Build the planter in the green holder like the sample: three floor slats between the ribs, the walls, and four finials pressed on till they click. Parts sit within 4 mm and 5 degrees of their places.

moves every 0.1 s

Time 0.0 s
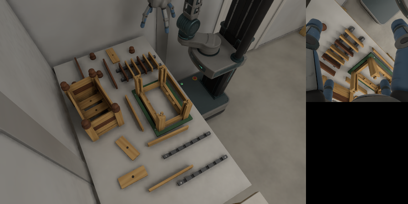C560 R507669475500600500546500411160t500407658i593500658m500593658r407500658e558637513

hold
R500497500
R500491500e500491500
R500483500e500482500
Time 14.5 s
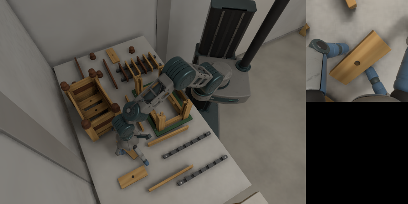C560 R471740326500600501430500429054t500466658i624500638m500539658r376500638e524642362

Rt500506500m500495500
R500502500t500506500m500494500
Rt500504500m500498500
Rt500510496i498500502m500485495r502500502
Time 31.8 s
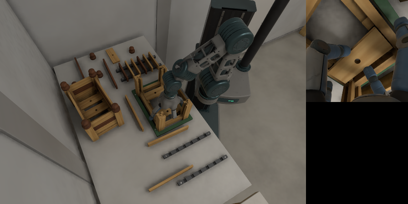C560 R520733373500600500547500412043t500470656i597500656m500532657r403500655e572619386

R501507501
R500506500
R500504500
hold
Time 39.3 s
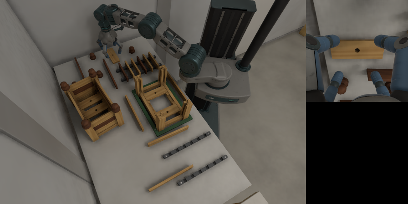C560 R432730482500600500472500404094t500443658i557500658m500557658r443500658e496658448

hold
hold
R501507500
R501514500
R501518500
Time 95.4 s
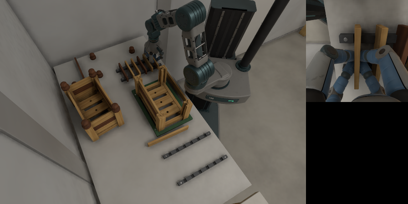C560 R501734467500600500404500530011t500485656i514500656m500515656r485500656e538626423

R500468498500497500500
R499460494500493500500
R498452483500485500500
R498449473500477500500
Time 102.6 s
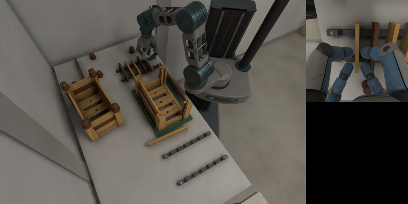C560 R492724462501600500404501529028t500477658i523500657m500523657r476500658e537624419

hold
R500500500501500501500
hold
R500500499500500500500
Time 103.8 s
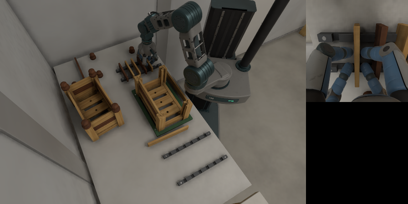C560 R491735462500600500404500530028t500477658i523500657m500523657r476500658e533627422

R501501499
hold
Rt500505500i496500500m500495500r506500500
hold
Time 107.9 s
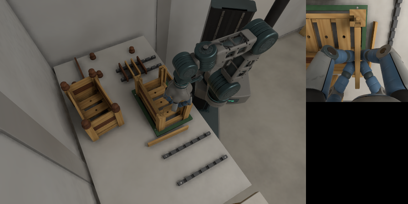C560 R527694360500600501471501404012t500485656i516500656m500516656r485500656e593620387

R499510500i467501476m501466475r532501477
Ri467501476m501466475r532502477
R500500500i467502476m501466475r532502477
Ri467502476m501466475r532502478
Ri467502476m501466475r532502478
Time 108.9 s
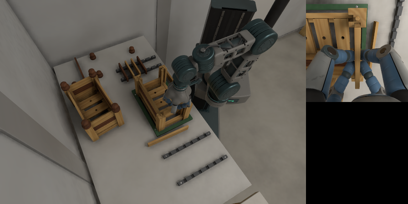C560 R526698360500600501470500404012t500485656i516500656m500516656r485500656e593620387

R501508500i466502475m501465474r532502477
Ri466502475m501465474r532502477
Ri466502475m501465474r532502477
R500500501i466502475m501465474r532502477
Ri466502475m501465474r532502477
Ri466502475m501465474r532502477
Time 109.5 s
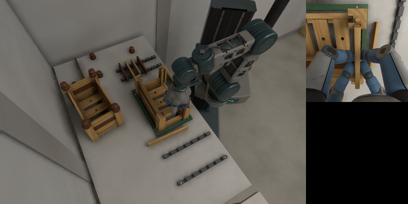C560 R526700360499600501471500404012t500485656i516500656m500516656r485500656e592620386

R500505500i466502475m501465474r532502477
R499514500i466502475m501465474r532502477
R499523500i466502475m501465474r532502477
R500529500i466502475m501465474r532502477
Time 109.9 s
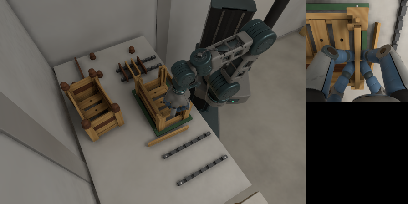C560 R526705360500600501471501404012t500485656i516500656m500516656r485500656e591620386

R500533500i466502475m501465474r532502477
R500534500i466502475m501465474r532502477
R500533500i466502475m501465474r532502477
R500531500i466502475m501465474r532502478
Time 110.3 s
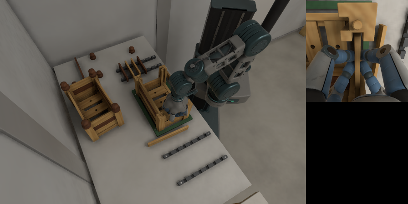C560 R526720360500600501471501404012t500485656i516500656m500516656r485500656e585619383

R500526500i466502475m501465474r532502478e487500490
R500519500i466502475m501465474r532502478e491500490
R501512500t500510495i481501489m501481489r517501490e495501494
Rt500499500i499500500m500501500r500500499
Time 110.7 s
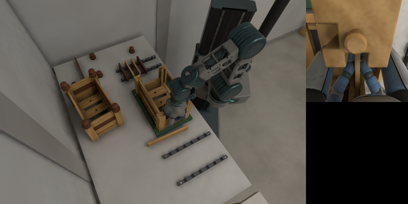C560 R526728360500600501471501404012t500485656i517500656m500517656r485500656e580619380

Rt500498500i502500500m500502500r498500500
R500501500500500500500t500496500i504500500m500504500r496500500
Rt500492500i509500500m500508500r490500500
Rt500490500i510500500m500509500r489500500
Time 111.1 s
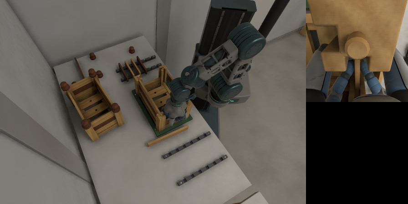C560 R526729360500600500471500404022t500480656i521500656m500521657r480500657e580620380

Rt500491501i508500501
Rt500496501i503500501m500503501r496500501
Ri500500501r499500501
hold
Ri499500500r501500500
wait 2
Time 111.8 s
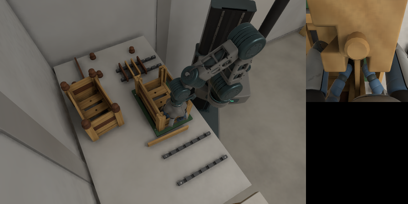C560 R526729360500600500471500404037t500472657i528500658m500528658r472500657e580620380

R500491500
R500481500t500504500i496500500m500496500r504500500
R500470500
R499464502t500500501i498500499m500498499r501500499
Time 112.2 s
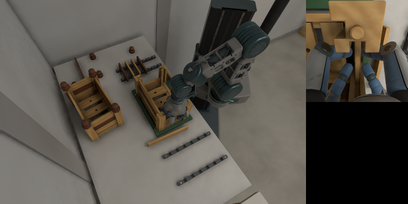C560 R526721360499600500471500404031t500475657i525500658m500525658r475500657e585619382

R495462509500504500500t500505498i491500496m500491496r509500496
R491464520500510499500t500500501i499500500m500499500r501500500
R485468534500516499500t500505498i493500498m500493498r507500498
R480473545500521499500t500507497i489500496m500489496r510500496
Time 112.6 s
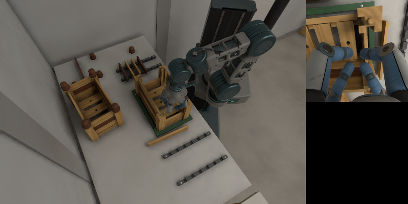C560 R523706368499600500458500409025t500477657i521500656m500521656r479500656e590620384

R477479552500524500500t500499500i502500501m500502501r498500501
R476484554501525500500t500497502r494500503
R476488555501525499500
R476491555500525499500
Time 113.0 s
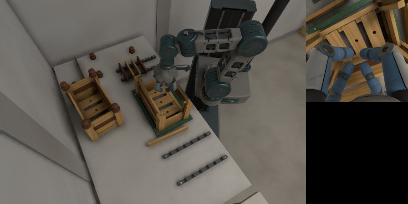C560 R513698390500600500429500430025t500477657i521500657m500521657r478500657e583620384

R476494555500525500500i502500501m500502501
R476496555501525500500
R476499554501525500500
R476502555501525500500
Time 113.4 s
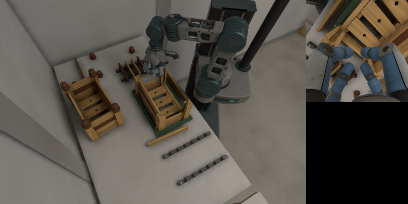C560 R502697414501600500408500460027t500477658i523500657m500523657r477500658e568619389

R476505555501526500500
R476508555501526501500
R477514553501525501500
R477519552500523501500
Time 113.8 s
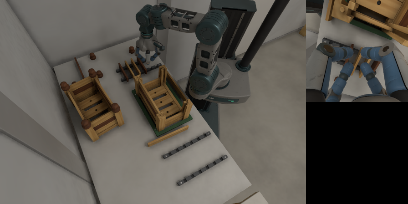C560 R493699434501600500400501493027t500477658i523500657m500523658r477500658e552620400

R479526548500522501500
R481533543501520501500
R486540532501515501500
R490543520501509501500
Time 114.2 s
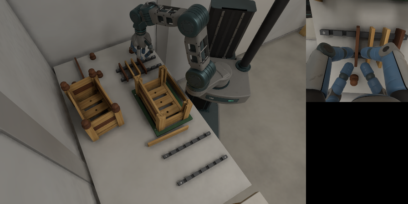C560 R484711454501600500403501524027t500477658i523500657m500523658r477500658e537624414

R495536509501504501500
R498525502
R500513499500500500500
R500504499500500500500
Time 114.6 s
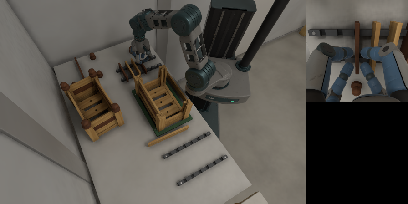C560 R482725458501600500404501530027t500477658i523500657m500523658r477500658e532627418

hold
hold
R501507499
R501514499
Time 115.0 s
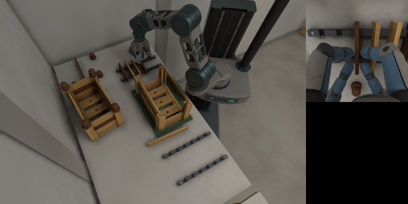C560 R482725458501600500404500530027t500477658i523500657m500523658r477500658e532627418

R501517500
R500517500
R500516500
R500514500
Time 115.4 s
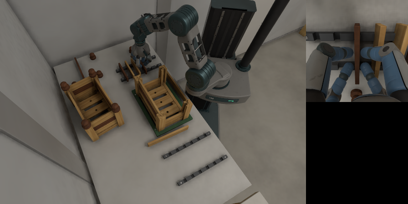C560 R482734457501600500404501530027t500477658i523500657m500523658r477500658e530629420

R501508500
hold
hold
R500500499t500505500i495500500m500495500r505500500
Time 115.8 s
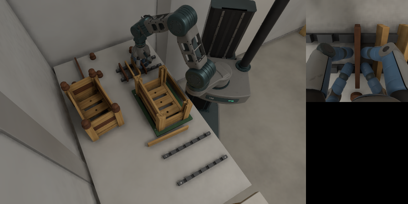C560 R483736457501600500404501530027t500477658i523500657m500523658r477500658e529630421

hold
Rt500505500i495500500m500495500r505500500
Rt500506500i495500500m500495500r505500500
Rt500502499i498500499m500498499r502500499
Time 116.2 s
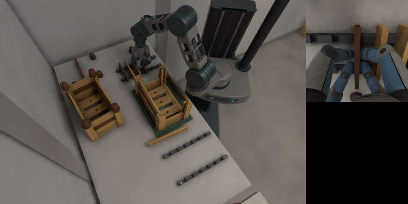C560 R483736457501600500404501530018t500482658i519500658m500519658r481500658e529630420

Rt500510495i484500492m500484492r515500492
Rt500518488i471500481m500471481r528500481
Rt500524484i464500474m500464474r535500474
Rr534500476
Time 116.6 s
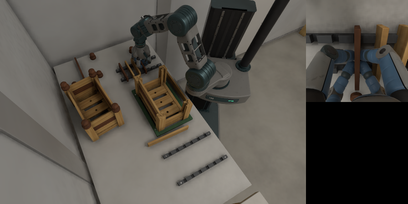C560 R483736457501600500404501530012t500485656i516500656m500516656r485500656e529630420

Rt500522486i466500476m500467476r532500477
Rt500521487
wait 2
R500491500
R500480500
R501469497500497500500
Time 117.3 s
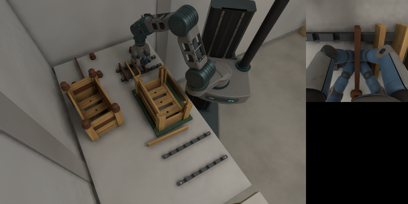C560 R482733457501600500404500530012t500485656i516500656m500516656r485500656e531629419

R502461493500492500500
R505454484500482500500
R509451475500473500500
R511453467500466500500
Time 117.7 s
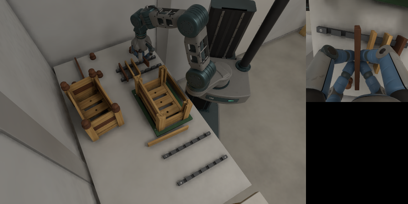C560 R484716453500600501401500511012t500485656i516500656m500516656r485500656e540623411

R512459464500462499500
R513465463500460499500
R513470463499459499500
R513474463499460499500
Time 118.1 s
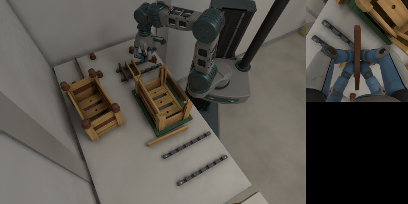C560 R490697436499600501413500451012t500485656i516500656m500516656r485500656e552620400

R512478463500460499500
R512484464500461499500
R512490466500464499500
R510499473499471499500
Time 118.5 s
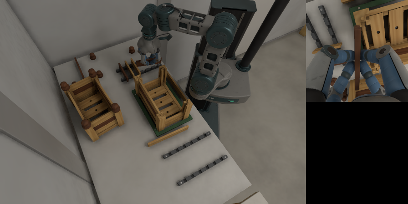C560 R496690421499600501453501412012t500485656i516500656m500516656r485500656e563619393

R507508481499479499500
R503514490500489500500
R501516496500496500500
R500510499i466500475r532500478
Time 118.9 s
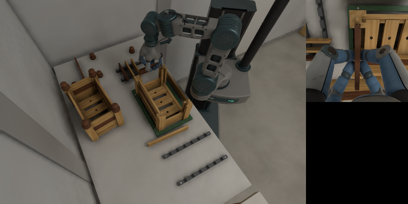C560 R498694416500600501471501404012t500485656i516500656m500516656r485500656e565619391

hold
R500500500
hold
hold
R500505500
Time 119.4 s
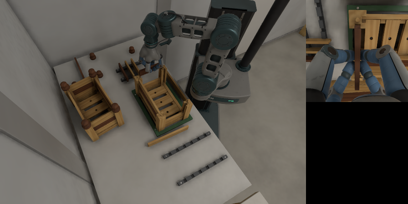C560 R498696416500600500471500404012t500485656i516500656m500516656r485500656e565619392

R500509500
R500509500
R500508500
Rm501466475
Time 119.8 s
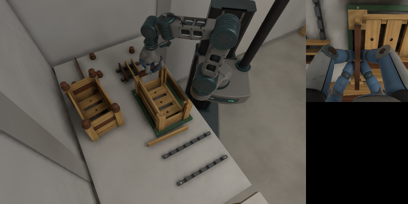C560 R498700415500600500471500404012t500485656i516500656m500516656r485500656e564619392

hold
R500500500
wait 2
R500507500
R500516500
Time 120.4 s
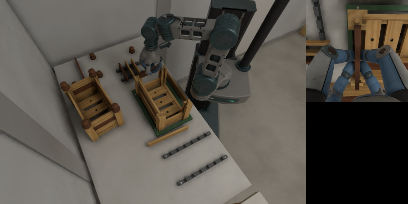C560 R498701415500600500471500404012t500485656i516500656m500516656r485500656e564619392

R500524500
R500528500
R501529500
R501526500
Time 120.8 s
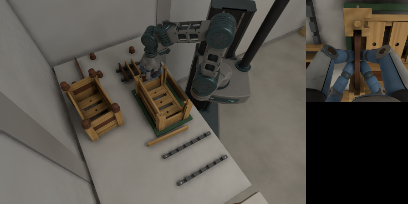C560 R498711415500600500471500404012t500485656i516500656m500516656r485500656e560620393

R500520500
R500513500t500516491i473500482m501473482r524500485
R500507500t500506497i490500495m500490495r509500496
Rt500499500i501500500m500501500r499500500
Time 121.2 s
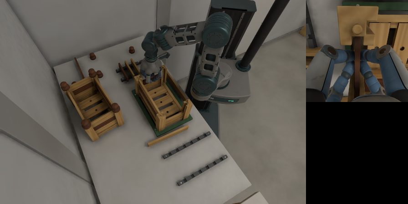C560 R498719415500600500471500404012t500485656i516500656m500516656r484500656e558620394

Rt500497500i503500500m500503500r497500500
Rt500495500i505500500m500505500r495500500
Rt500490500i509500500m500509500r490500500
Rt500489501i510500500m500510500r489500501
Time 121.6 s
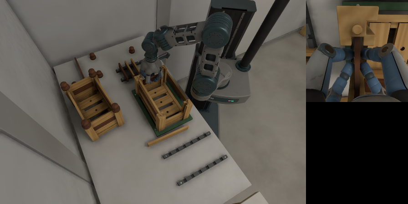C560 R498719415500600500471500404024t500478656i522500657m500522657r478500656e558620394

Rt500494501i506500501m500507501r493500501
Rm500502501r498500501
hold
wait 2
R500490500
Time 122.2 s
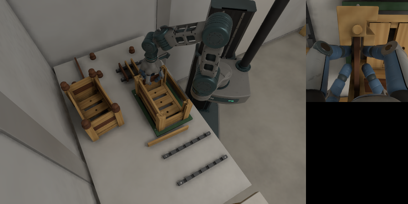C560 R498719415500600500471500404036t500472657i528500658m500527658r472500658e558620394

R500480501500501500500t500504500i495500500m500496500r504500500
R498471504500505500500t500505498i490500496m500490496r509500496
R494468509500511500500t500504500i496500500m500497500r504500500
R488476518500522500500t500506497i489500495m500489495r511500495
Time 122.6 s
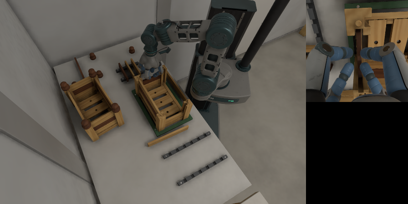C560 R497710417499600501466500406027t500476656i522500656m500522656r477500656e561619393

R483487526500532499500t500500502i502500502m500502502r498500502
R479498532499538499500t500504498i493500497m500492497r507500497
R478506534499540500500t500496501i504500502m500504502r495500502
R478511534500541501500t500498501i504500502m500504502r496500502
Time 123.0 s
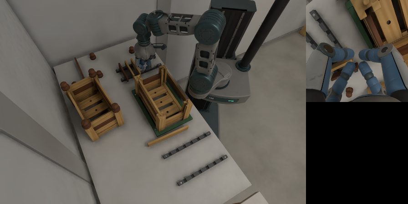C560 R488706430501600500422500437019t500479656i518500655m500517655r482500655e550620400

R478514534501541501500m500506502
R478518533500541500500
R479521533500541500500
R480525532500539501500i501500500
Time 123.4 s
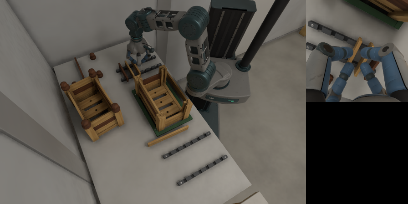C560 R479713444501600500400501493028t500476658i523500658m500523657r477500657e537624410

R482527529501535501500
R488526519501523501500
R494523509500511501500
R499513502
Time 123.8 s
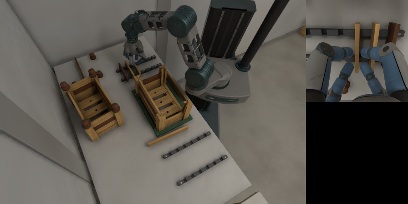C560 R473724452501600500404501529028t500476658i523500658m500523657r477500657e528629418

hold
R500500499
hold
R500500500
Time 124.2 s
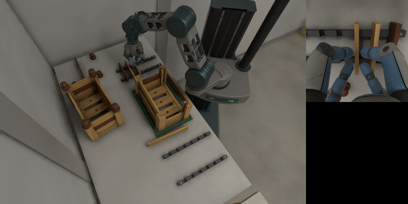C560 R473725452500600500404500529028t500476658i523500658m500523657r477500657e528629418

R500503500e499504498
R501510501
R501516500
R500518500
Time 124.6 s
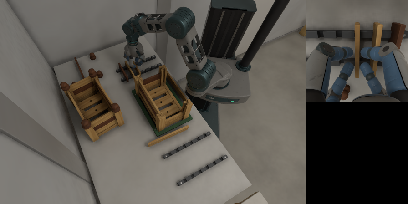C560 R473729452500600500404500529028t500476658i523500658m500523657r477500657e527631418

R500517500
R500515499
R500511500
R500505500
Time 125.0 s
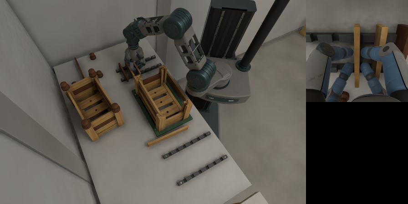C560 R473735452500600500404500529028t500476658i523500658m500523657r477500657e525632419

hold
hold
Rt500505500i495500500m500495500r505500500
hold
